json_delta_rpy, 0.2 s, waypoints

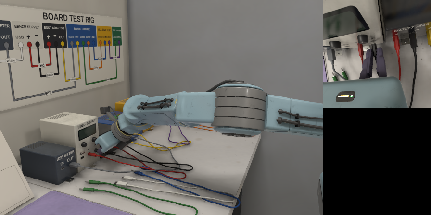R 804 122 51, 71 0 -71, 0 -100 1, 9. Base. Camera 279 797 393, 42 -88 -24, -90 -43 0

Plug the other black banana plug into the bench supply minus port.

{"arm": {"position": {"x": 9.8, "y": 0.0, "z": 0.0}, "rotation": {"roll": 0.1, "pitch": -0.3, "yaw": 0.0}, "grip": 0.00}, "base": {"forward": 0.0, "left": 0.2, "turn_left": 0.0}}
